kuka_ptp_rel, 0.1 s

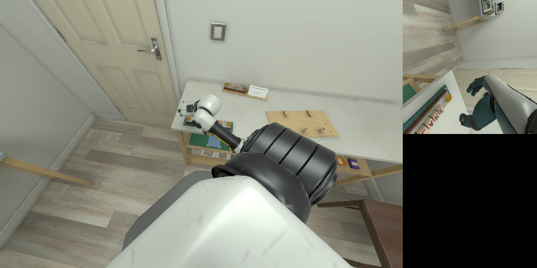R joints -9 27 125 20 -64 -43, 433 -332 146, 41 -46 -79, 69 72 -5, 51, tips 15 14 124, 24 79 125, 6 80 125, -10 40 66, -22 39 58. Torso joints 420. Base. Head -43 58. Camera 43 -50 708, 38 -35 -85, -68 -73 0

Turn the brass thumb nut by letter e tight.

PTP_REL {A1 -5.88, A2 6.28, A3 0.59, A4 2.64, A5 10.00, A6 -2.99}
GRIP(51.1)
